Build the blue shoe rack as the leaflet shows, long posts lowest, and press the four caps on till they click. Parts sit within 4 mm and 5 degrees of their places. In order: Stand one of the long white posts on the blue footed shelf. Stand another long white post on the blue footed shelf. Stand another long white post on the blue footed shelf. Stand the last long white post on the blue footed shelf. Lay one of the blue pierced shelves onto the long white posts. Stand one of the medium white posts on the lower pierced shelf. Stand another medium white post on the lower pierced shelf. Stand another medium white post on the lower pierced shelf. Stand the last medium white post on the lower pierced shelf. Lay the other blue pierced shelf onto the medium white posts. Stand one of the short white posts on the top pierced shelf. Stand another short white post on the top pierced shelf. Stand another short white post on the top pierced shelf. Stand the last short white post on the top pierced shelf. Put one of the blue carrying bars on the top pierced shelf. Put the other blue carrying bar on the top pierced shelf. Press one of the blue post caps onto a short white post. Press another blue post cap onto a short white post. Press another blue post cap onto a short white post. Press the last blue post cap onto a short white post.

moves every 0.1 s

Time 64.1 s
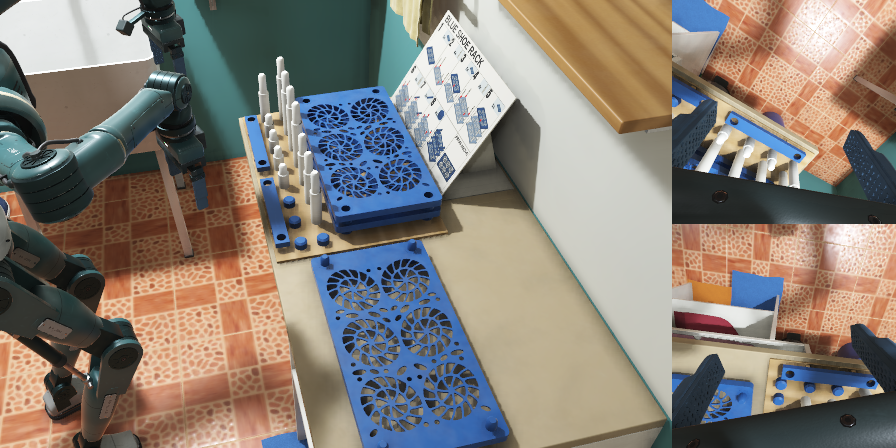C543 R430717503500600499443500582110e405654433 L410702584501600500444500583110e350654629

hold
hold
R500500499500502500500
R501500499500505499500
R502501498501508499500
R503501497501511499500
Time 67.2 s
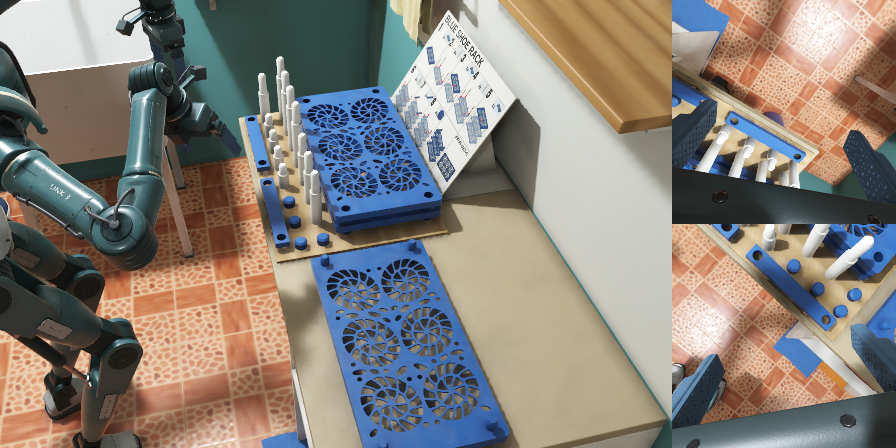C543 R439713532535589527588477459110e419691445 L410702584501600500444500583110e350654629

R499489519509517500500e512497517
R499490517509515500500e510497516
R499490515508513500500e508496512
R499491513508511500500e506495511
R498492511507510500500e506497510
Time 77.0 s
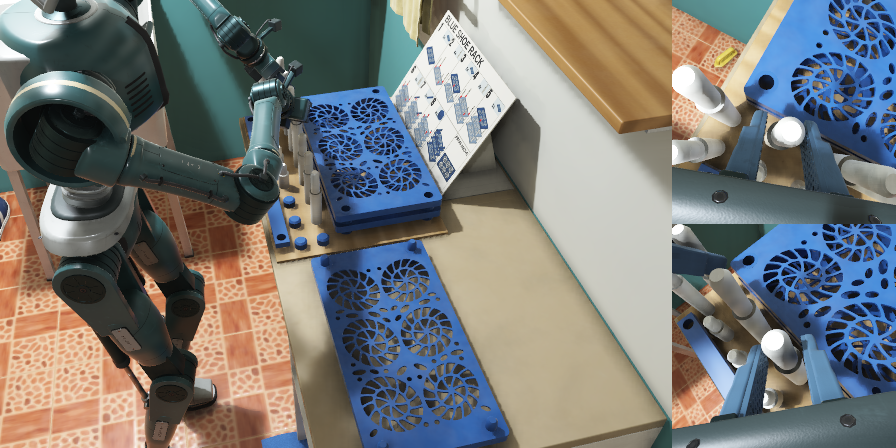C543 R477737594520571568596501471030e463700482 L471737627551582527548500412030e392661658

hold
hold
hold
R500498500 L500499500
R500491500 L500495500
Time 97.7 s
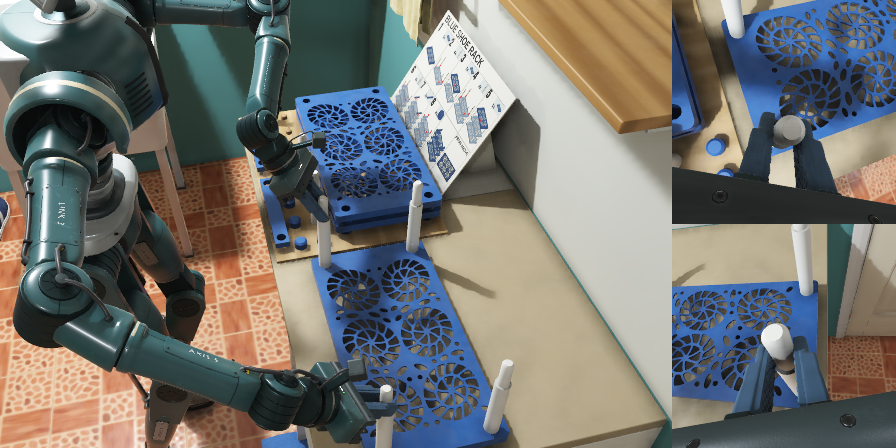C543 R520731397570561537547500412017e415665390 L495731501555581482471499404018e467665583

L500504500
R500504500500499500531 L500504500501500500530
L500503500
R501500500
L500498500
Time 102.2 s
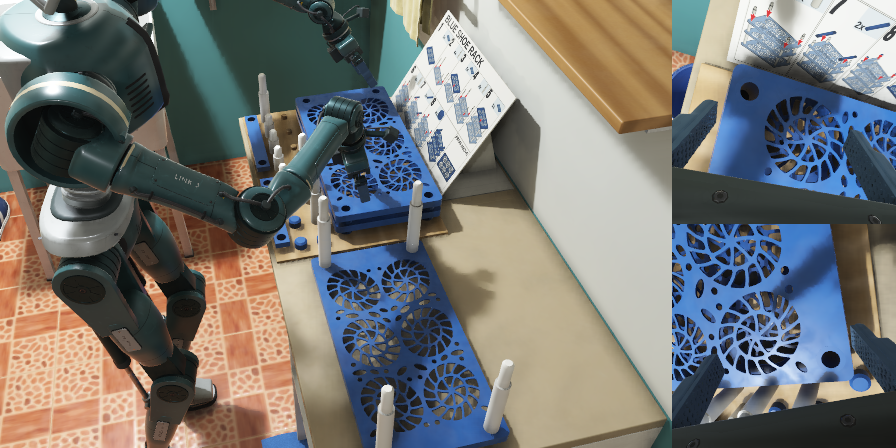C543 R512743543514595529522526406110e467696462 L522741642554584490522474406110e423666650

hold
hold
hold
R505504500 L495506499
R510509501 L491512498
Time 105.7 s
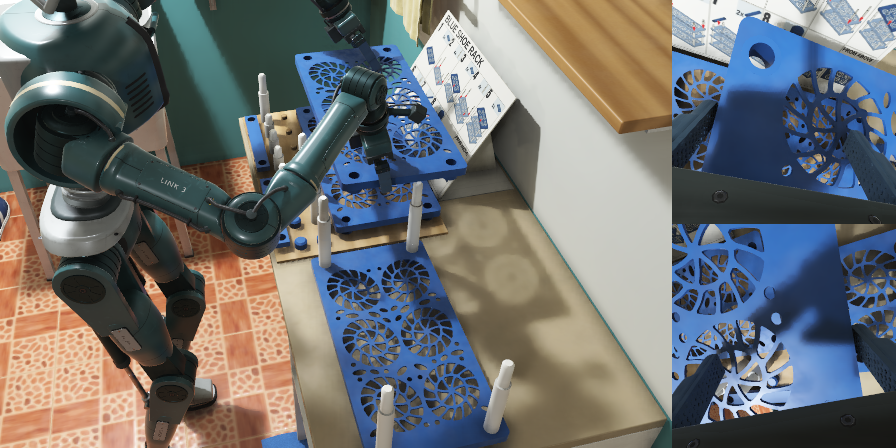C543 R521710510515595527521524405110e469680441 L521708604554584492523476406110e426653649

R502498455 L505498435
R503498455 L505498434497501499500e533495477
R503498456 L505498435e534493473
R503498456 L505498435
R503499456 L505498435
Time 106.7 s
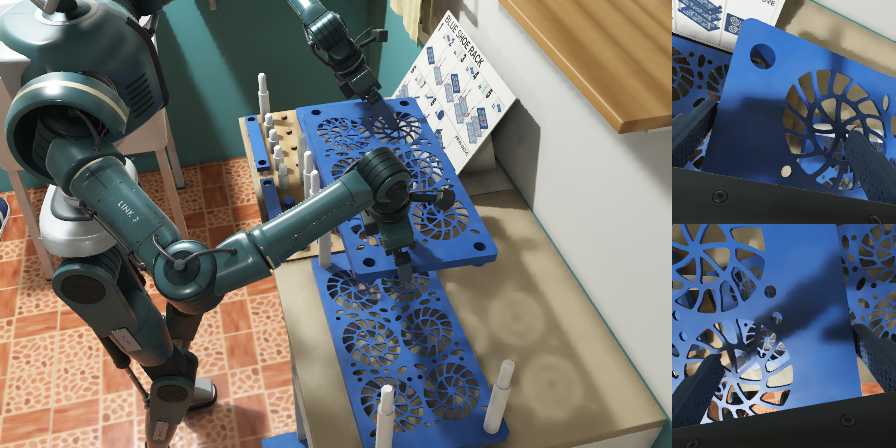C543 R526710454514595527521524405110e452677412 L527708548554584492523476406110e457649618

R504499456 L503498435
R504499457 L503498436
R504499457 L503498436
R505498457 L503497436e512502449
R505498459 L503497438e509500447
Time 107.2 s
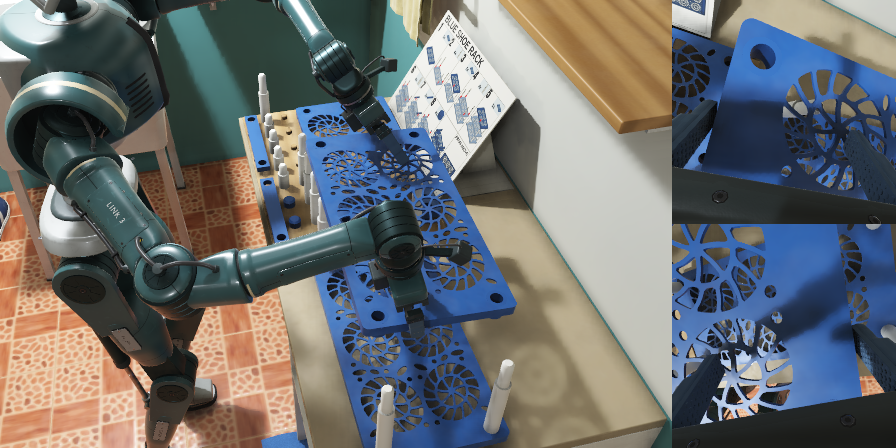C543 R528710427514595528521524405110e447673407 L529708521554584492523476406110e466651594

R505498462 L502498441
R504499470 L501498449
R504499478 L500498457
R503499487 L500498466
R502499494 L499498473
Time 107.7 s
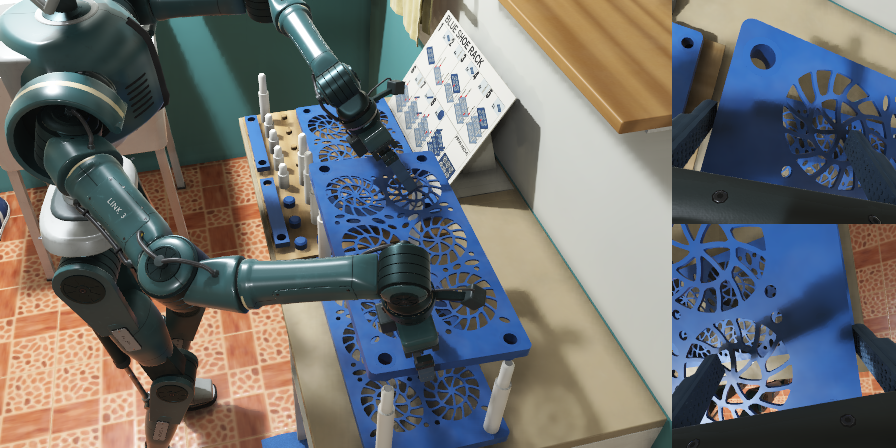C543 R529710409514595528520525405110e449670408 L531708503554584492523477406110e467652574

R501499502 L497498481
L497498486
hold
hold
R503502510503497498500 L496501489497501498500
R505505510503496497500 L495503489497500497500
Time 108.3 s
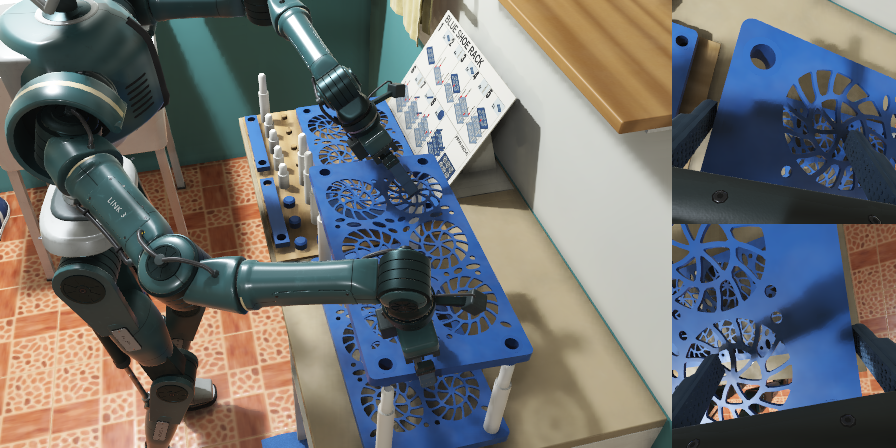C543 R530710408515595528521524405110e449670408 L531708502555583492523476406110e467653572

R505508510503496496500 L495506489497499497500
R504509510503496497500 L495508489497500498500
R502508510 L495508489
R502506510 L497506490497501499500
R501506511 L497506490
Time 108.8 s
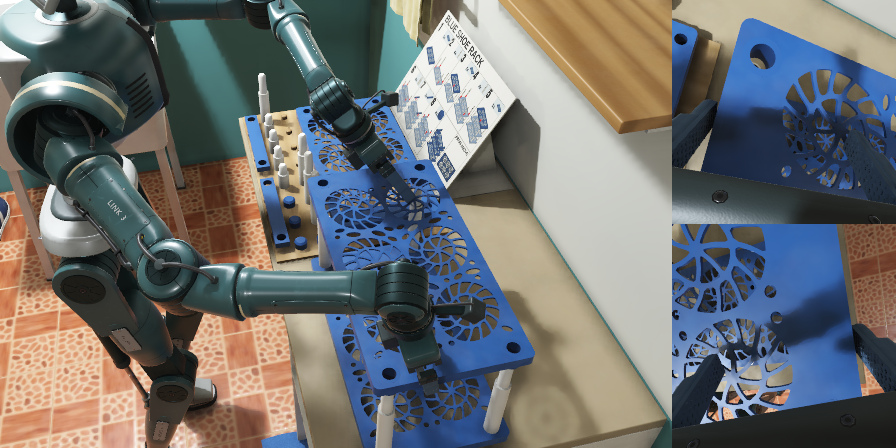C543 R531714407518594528523524406110e448672408 L531712501558581494524476406110e467654572

R501508511 L497507490
R501511510 L497510490
R501514510 L497513490
R501518511 L497517490
R501520511 L497520490
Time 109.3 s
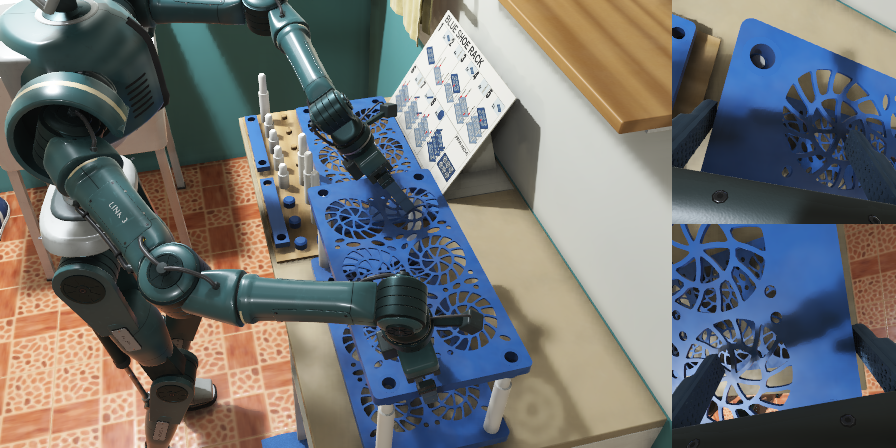C543 R531721407518594528524524406110e448674408 L530719501558581494524476406110e467658571

R501520511 L498519490
R501518511 L497517490
R501513511 L497512490
R501508511 L497507490
R501504511 L497503490
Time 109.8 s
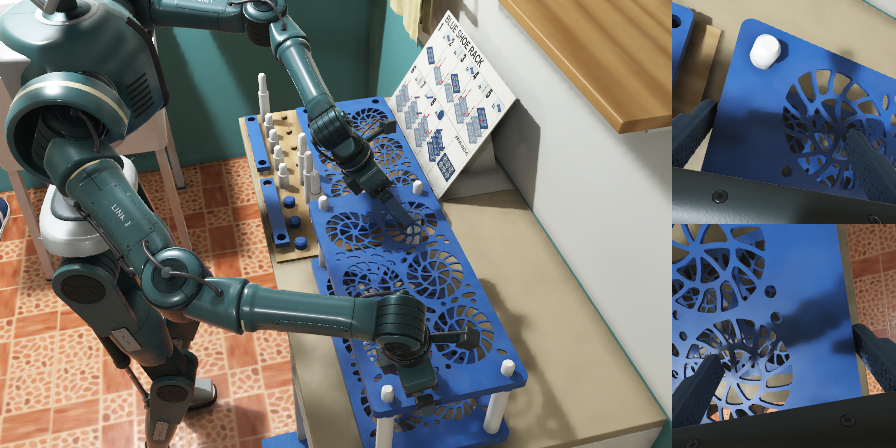C543 R531729407518594529523524406110e448677409 L531727501558581494524476406110e467663570

hold
hold
R503500504 L496500496
R504498498 L494498502
R503496494 L496496507
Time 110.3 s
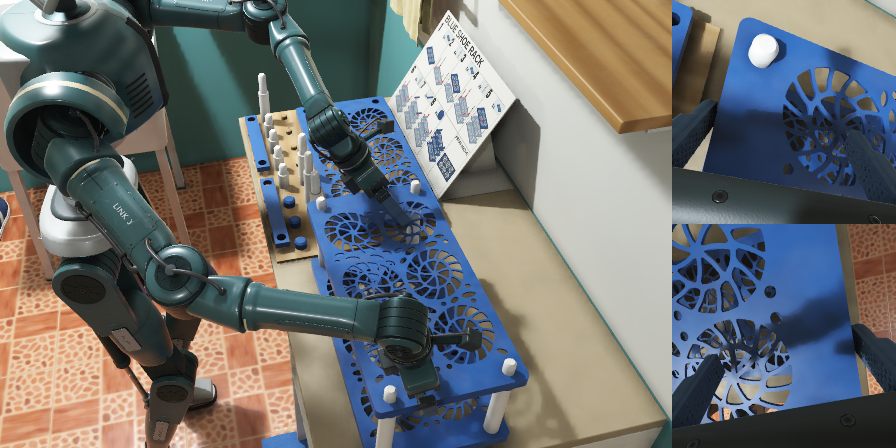C543 R532729407517594530525526407110e450677410 L529726501558581492522474406110e467662572

R502493492 L499494509
R501487495 L499491505
R500481498 L499489502
R500474499 L500484501
R499470501500500499500 L500480501
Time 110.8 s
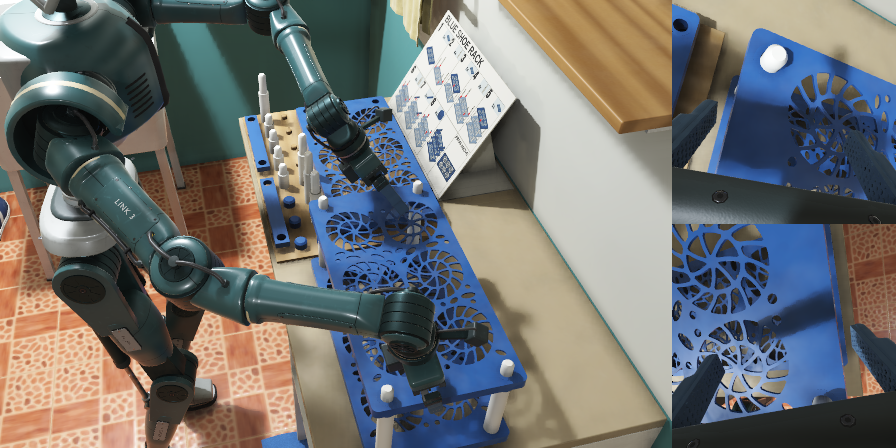C543 R532721405517593531526526407110e451673411 L529721504558581491523473406110e467659576

R496477515500498499500 L499477502
R492488532499497498460 L498478504
R488496546499496498460 L495488508501500500500
R485498553499494497460 L491500513501500500460e500492512
R485499557499493496460 L486507522502500501460
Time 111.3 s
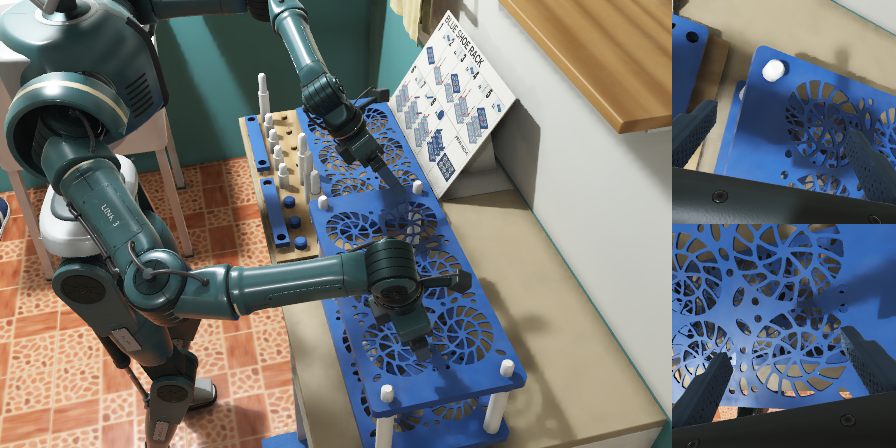C543 R528714422519593530532523408089e443674404 L526714507558581492523474406107e467654580

R486499557500493496460 L482509528503500501460
R486499557500492496468 L480509533503500500460
R486499557500491495500 L479508533503500500460
R485500557499491495500 L479506534504500501500
R484500556500491495500 L479506533504500501500
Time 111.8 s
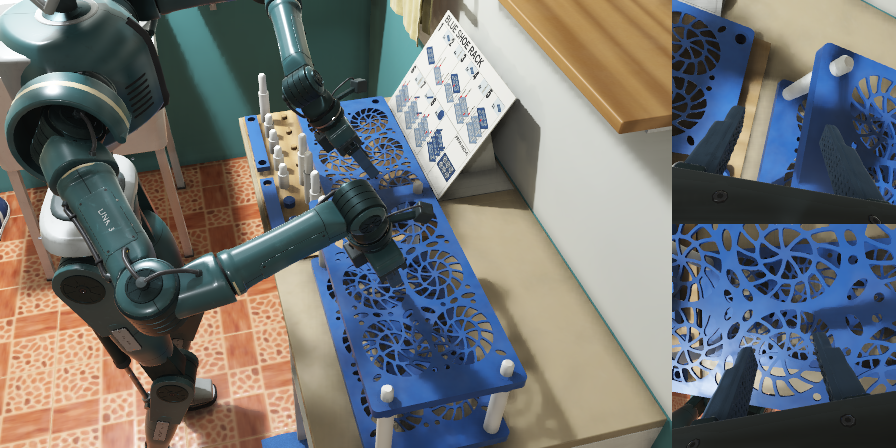C543 R520714452523592532547518414048e441677403 L516718524557582496523479405062e466652596

R484501556500490494500 L479506533504500501500
R484501556500490494500 L478506534505500501500e492495526
R484500556500490494500 L479506533505500500500e492494522
R482500555500490494500 L479506533505500500500e491495522
R481501555501490494500 L479507533505499501500e490497524
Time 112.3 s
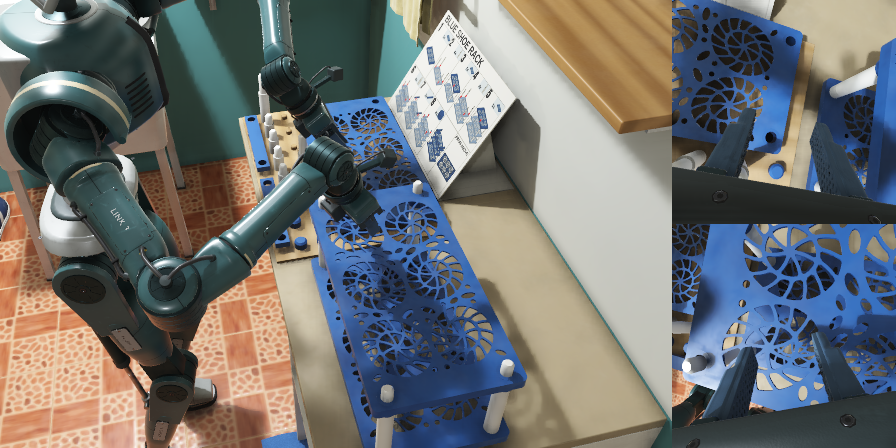C543 R512714481527590536563512423048e446682409 L505721541557582502522487403049e461649609

R480502555501490494500 L478507534505500501500e489498523
R480504555501491495500 L479507533504500501500e488498523
R480506554501491495500 L479507533504500501500
R480509554501491495500 L479507533504500501500
R480512553501491495500 L479507532504500500500
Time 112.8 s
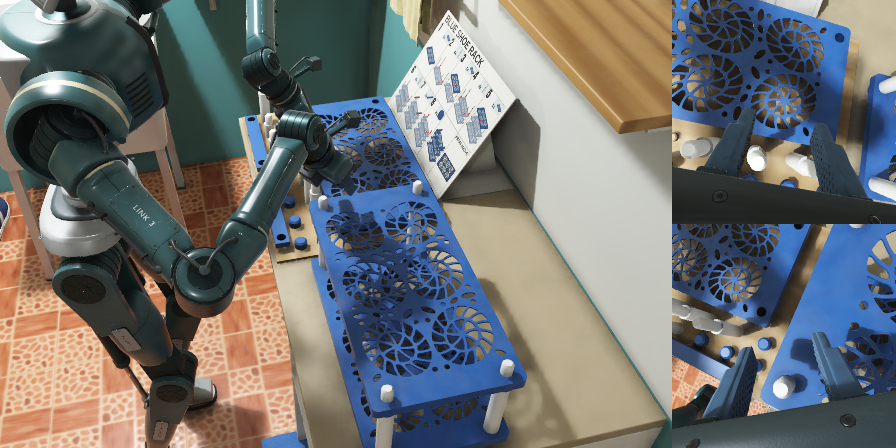C543 R501716510529586542576506435048e455688421 L494724559556582509522495403049e454649622

R480516552501492495500 L480508530503500500500
R481519551502493495500 L481508528503499501500e485500520
R483520548502494496500 L484507524e486499517
R485521543501495497500 L487507520502500500500
R488519535501496498500 L490508515
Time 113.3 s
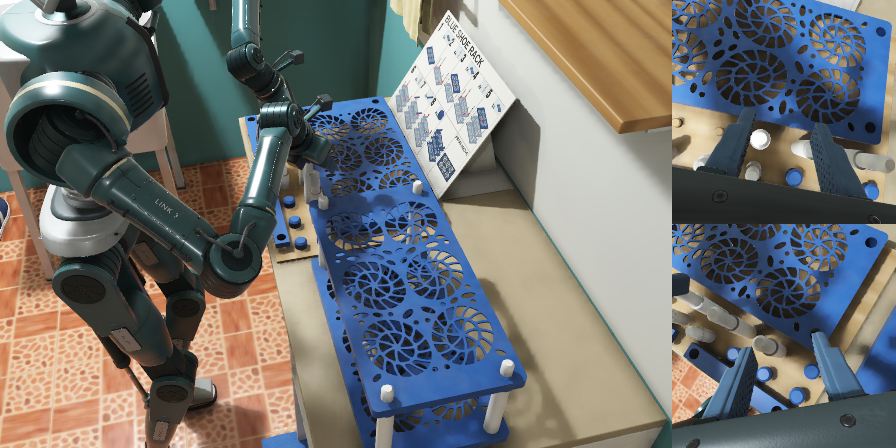C543 R492726535530583547583501445048e460698438 L485728572556582512523499403049e446650633

R490518527501497499500 L493510510
R494516514 L497509505501500500500
R497514505500499499500 L499508502
R500509500 L500505500
hold
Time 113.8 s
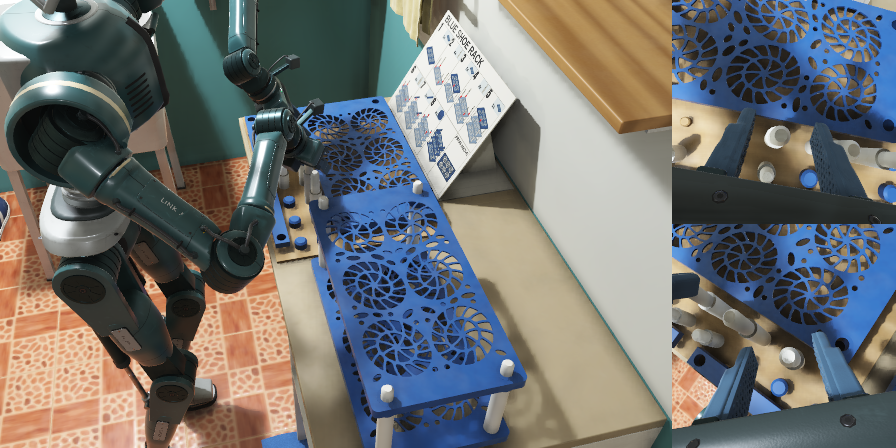C543 R489733543530582549585500448048e459702443 L483732575556582513523500403049e445653634

hold
hold
R501508500 L499509500
R501517501500500501500 L499518500
R501526501 L499526500e506515495
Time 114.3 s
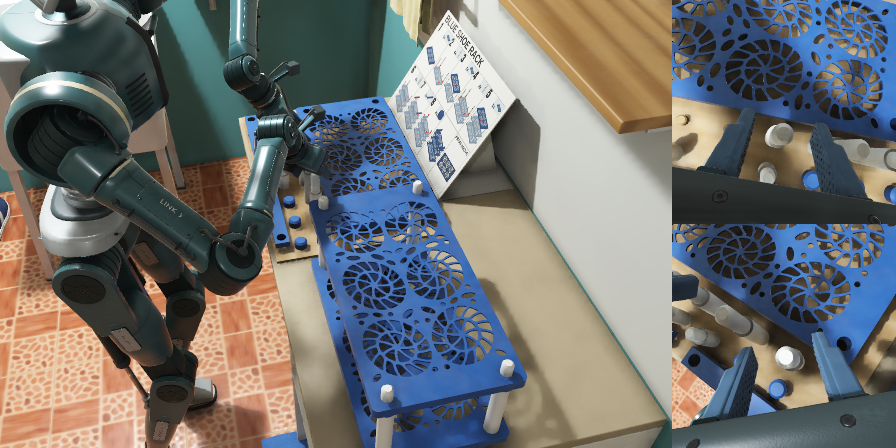C543 R489738543529582549585501448048e458704443 L483737575556582513523500403049e446655634

R501528500500500500482 L500528499499500500482e507515493
R500524499 L500525499
R499517499 L500518500
R500508500 L499509500
L499503500
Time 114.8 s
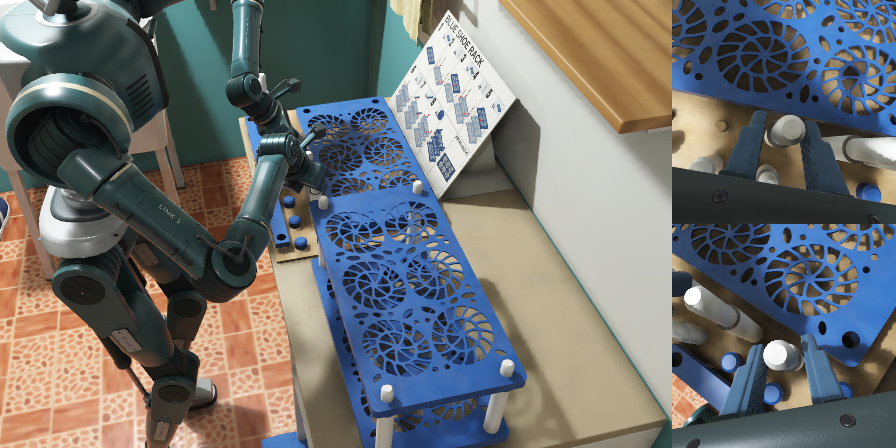C543 R489748543530582549585500448030e455708443 L482747575556582513523499403031e448662632

hold
R500500500500500500470 L500500500500500500470
L500500500
hold
hold
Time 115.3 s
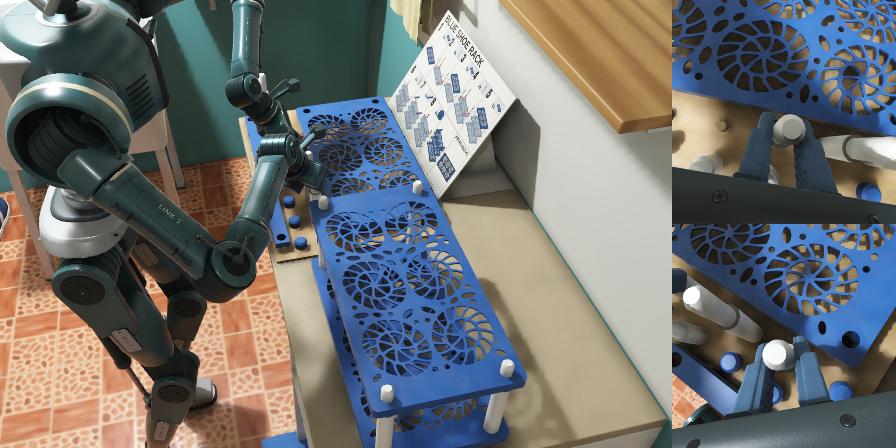C543 R489748543530582549585500448017e455708443 L482747575556582513523499403018e448662632

R500498500 L500499500
R500492500 L500496500
R500483500 L500492500
R502473498500501500500 L500487500
R505464495500502501500 L501483500
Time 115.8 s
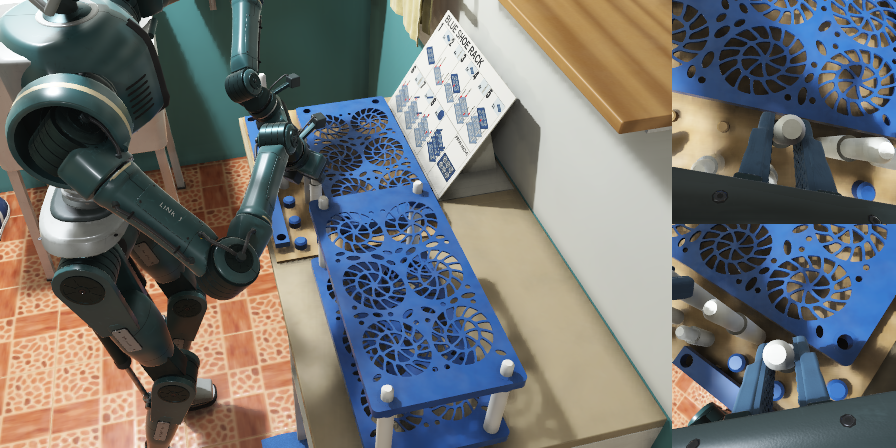C543 R490739542530582549585500447017e457706443 L482743575556582512523499403018e447660632

R511458489500504501500e506491499 L502480499e498485502
R516454483500506500500e510478491 L503479498e499484500
R519453479500507500500 L508480494500502500500
R522452478500508499500 L515481490500503500500
R522455477500509500500 L521482486500504500500
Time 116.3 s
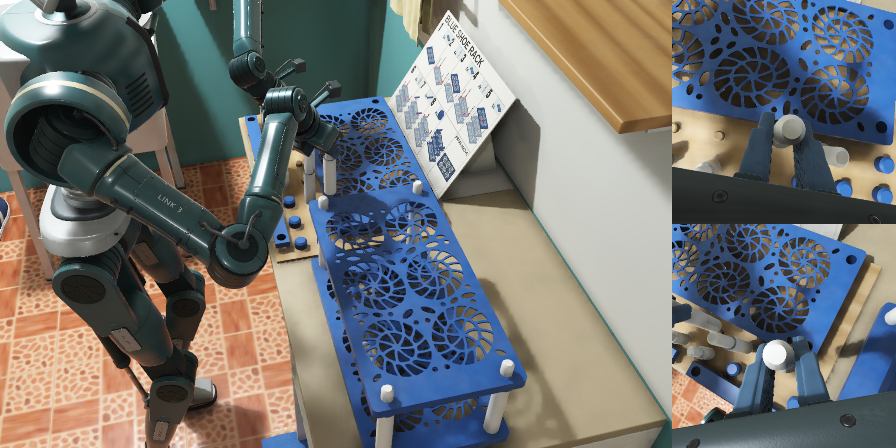C543 R499715533536582545578501437017e462695439 L487732572556582511520499402018e447653632

R522456474500510500500 L523481483500505500500
R523459469500511500500 L523480482500506500500
R524462465500511500500 L523480482500506500500e508484486
R525468461500511500500 L523481481500506500500
R525474457500512500500 L522481480500507500500
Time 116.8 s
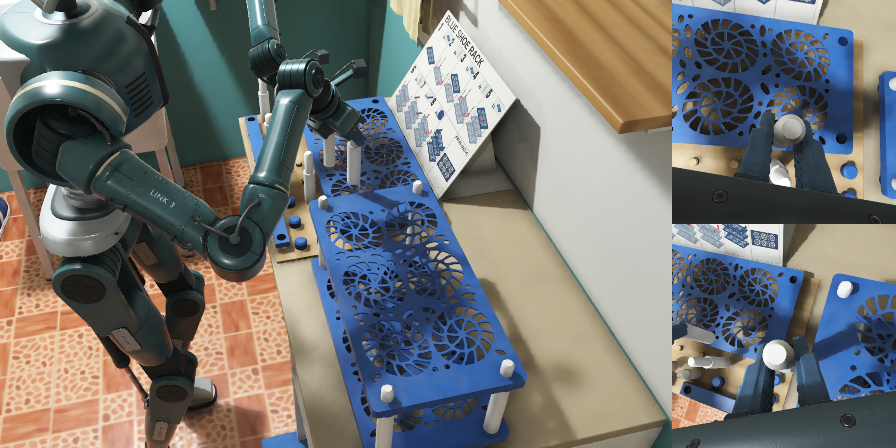C543 R511696515544582537564501423017e464684432 L499722562557582505510500400018e451646626

R525481453500513500500 L521481480500507500500
R524485451500513500500 L520480479500507500500
R523491449500513500500 L519481478500507500500
R524495447500513500500 L518481477500508500500
R524497447500513499500 L517481476500508500500e506489484
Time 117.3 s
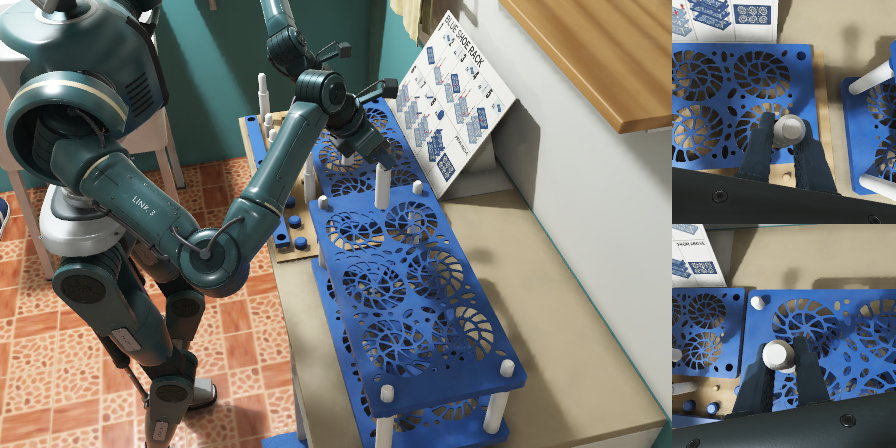C543 R524690488551582526544501410017e458679420 L509712551557582498496500400018e455641619

R524497448500512499500 L517481475499508500500e506489483
R524498448500512500500 L516482475500507500500
R524499448500513500500 L516481476500507499500
R525500449499513500500 L516481475500507499500
R525500449499512499500 L517482476499507500500
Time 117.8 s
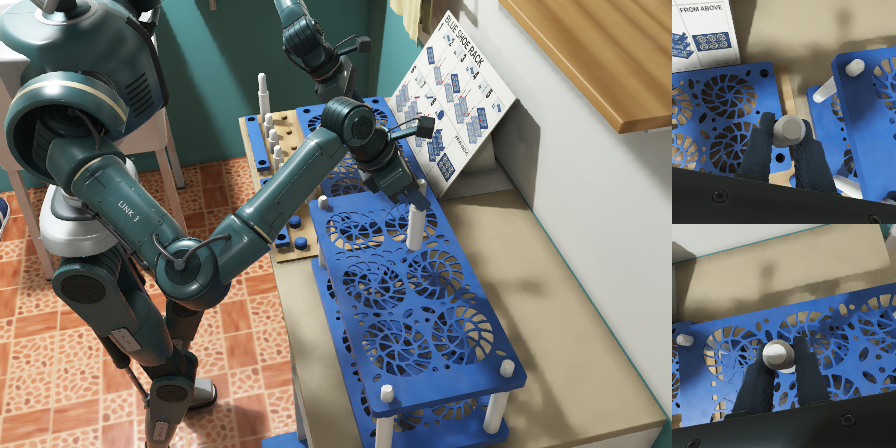C543 R537690461555582514523501403017e453676413 L518702538557582490483500401018e458637610

R525501449500511499500 L516483476500506500500
R525502448500511500500 L515484477500505500500
R525502449500510500500 L513484479500505500500
R525502451499509499500 L512486482500504500500
R524502454499508499500 L510488484500503499500
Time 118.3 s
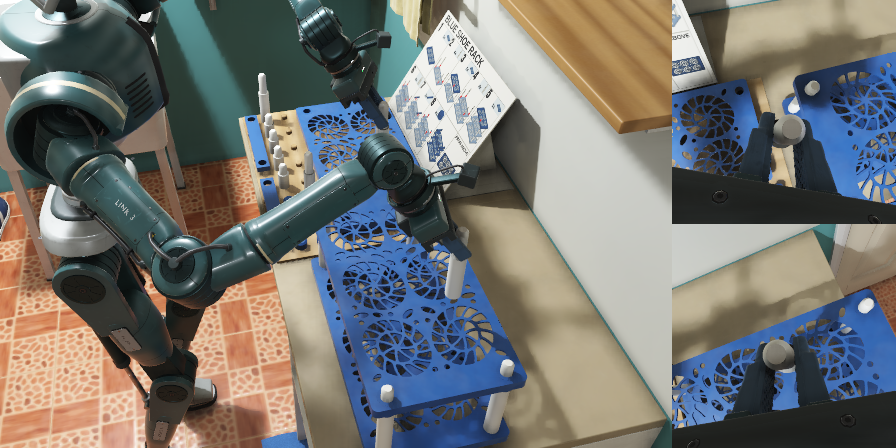C543 R550691434557582503505500400017e452674411 L525694527555582486474500403018e461635601

R522502458500507500500 L509490486500503499500
R518502464500505500500 L508491488
R515501471499504499500 L506493490499501500500
R511501480499503499500 L504494493500501500500
R507501486 L504496495
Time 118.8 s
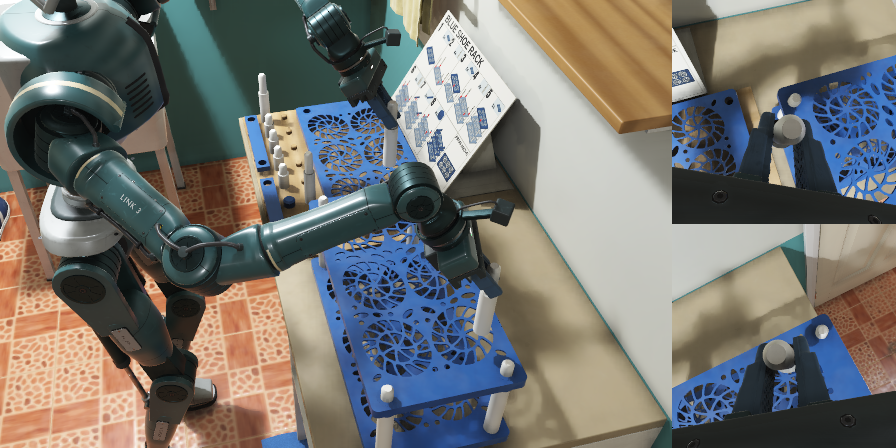C543 R558692419557582499498500400017e456671414 L528690521555582484471500404018e462635596

R504500493500501500500 L502497497
hold
hold
hold
hold
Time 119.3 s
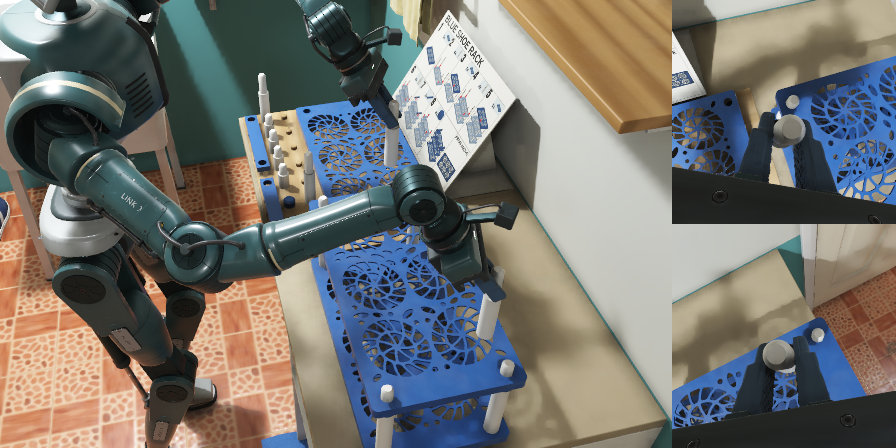C543 R559692418557582498497500400017e456670415 L529690521555582484471500404018e462635595

R508502489 L509501494
R516503479 L517502488
R520505474 L521503484499500501500
R519507476 L521503485
R511507485 L521505486
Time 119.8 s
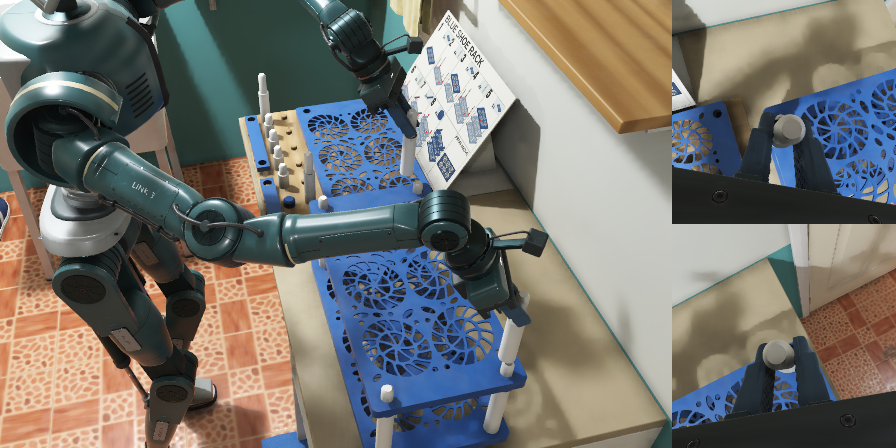C543 R566694407557582499497501400017e463665422 L538691515554582483471499404018e465639587

R504507495 L519506487
R501511499 L512507491
R500515500 L505506497
R500516501 L501510500
R500515500 L499514501
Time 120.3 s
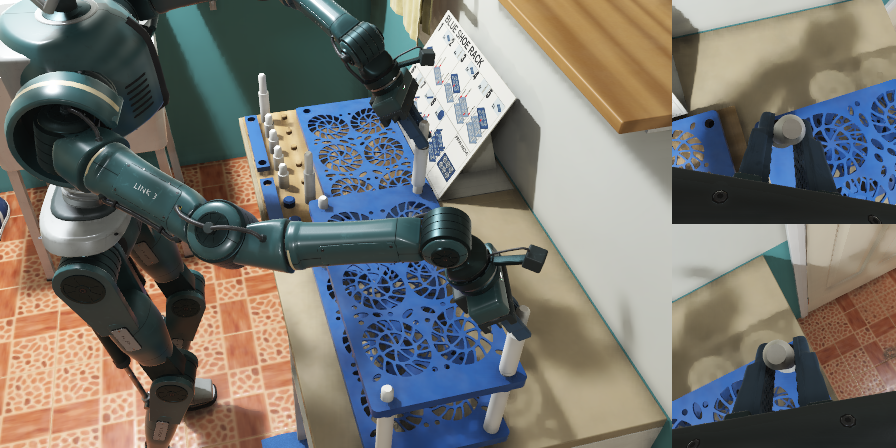C543 R567701407557582498497500400017e463667423 L542696512555582483471499404018e466643580

R500509500 L499517500
R500504500 L500516500
R500503500500500501500 L500510500
hold
L500503500
hold
R501501500500500500500 L501501500500500500500
hold
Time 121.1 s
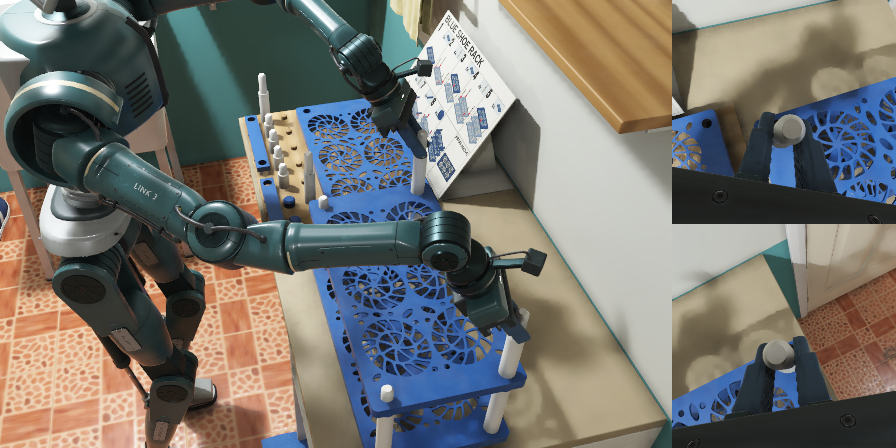C543 R567702407557582498497500400017e463668423 L542700512555581483471500404018e466646580

hold
hold
L500500500
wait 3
R500500500500500500530 L501500500500500500530
R500501500 L501501500
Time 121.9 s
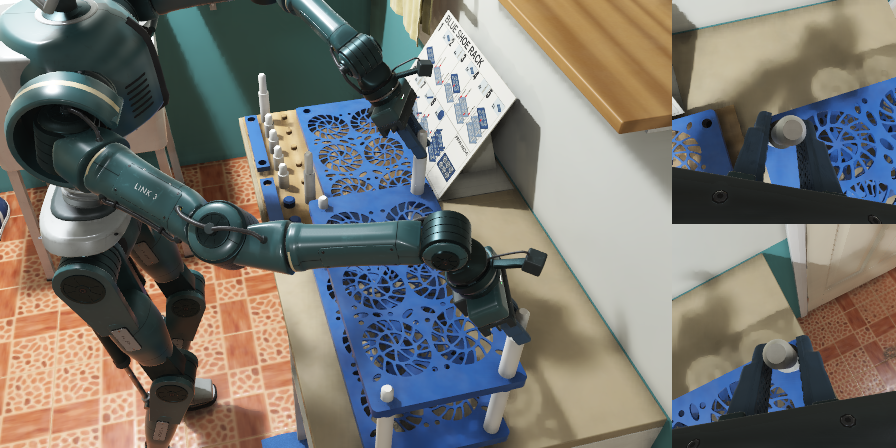C543 R567702407557582498497500400027e463668423 L542700512555582483471499404028e466646580

R500502499 L500502500500500501500
R500502499
hold
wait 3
L500499500
R500499500
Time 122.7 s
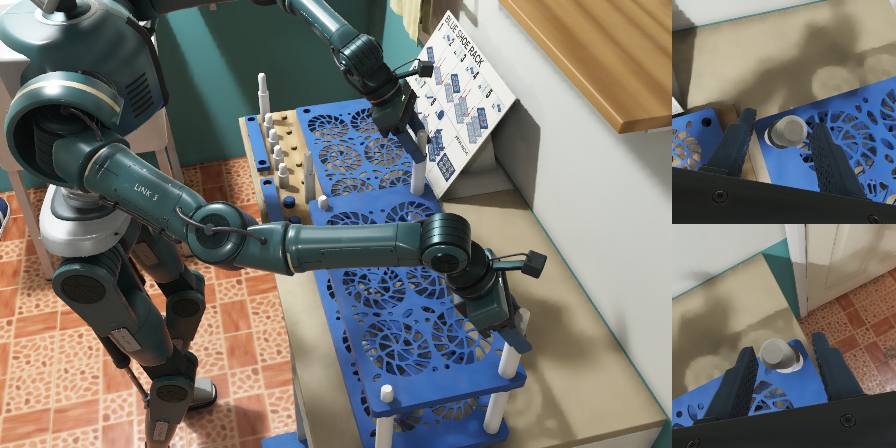C543 R567703407557582498497500400047e463668423 L542701512555582483471499404048e466646580

R500498500 L500498500
hold
R500499500 L500498500
R498494500 L499495500
R496487501 L497489501
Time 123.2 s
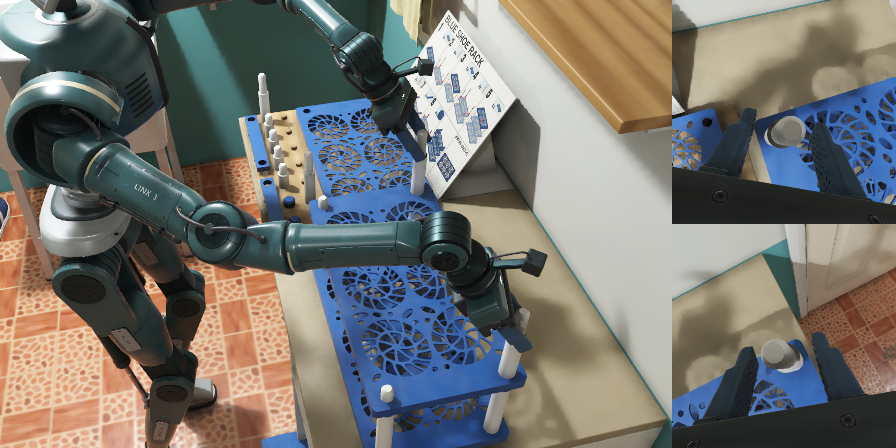C543 R567701407557582498497500400047e463668423 L542699512555582483471499404048e466645580

R494477500 L495480502
R491468500 L493471502
R486468506 L490472505
R480476517501499501500 L486480509
R474486528501498501500 L480491519500501501500
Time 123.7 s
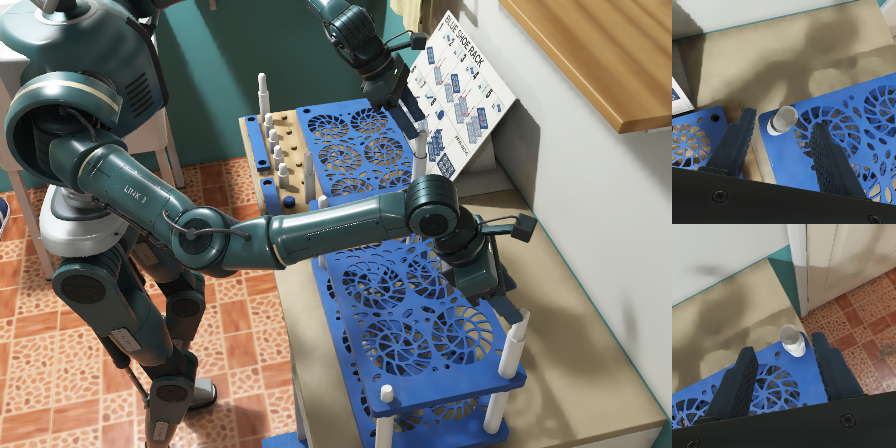C543 R561688410557582498497500400047e458666416 L537687514555582483471499404048e465638585

R469491538500497501500 L473500529
R467498545500496502500 L467507537501502501500
R469504548500495502500 L466509539501502501500
R472509549501495502500 L468511539500502502500
R473513550501495502500 L469513540500502502500e481499544
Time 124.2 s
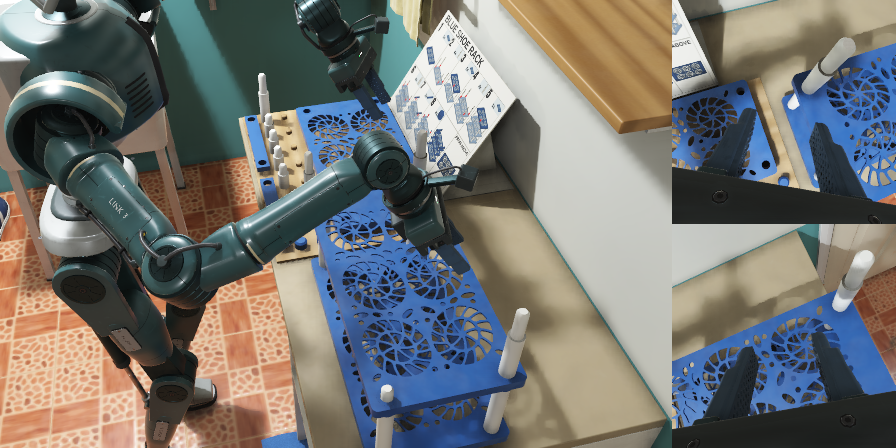C543 R545687432555583502504500400047e450671408 L521690532553583482468499405048e458635609

R475515551500495503500 L471515541501502502500
R476516551500495503500 L472515541501503502500
R477517551500494502500 L473516542501503503500
R477518551500494502500 L474517543501503503500
R478517550500494502500 L475517543501503503500
